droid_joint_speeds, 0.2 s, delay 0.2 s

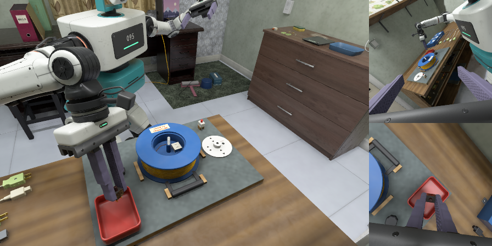R joints 107 82 -88 102 -101 96 19, 457 -519 893, 29 -21 -93, -7 -98 20, 21. L joints -2 73 40 109 -29 87 -72, 323 271 1068, 12 -96 -26, -91 0 -42, 128. Torso joints 194. Base. Camera 676 -695 1282, -29 73 -62, 92 40 4

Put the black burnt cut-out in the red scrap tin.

[-0.01, 0.02, -0.01, 0.01, 0.00, -0.03, 0.01, 1.00, 0.00, 0.00, 0.00, 0.00, 0.00, 0.00, 0.00, 0.00, 0.000, 0.000, 0.000, 0.00]
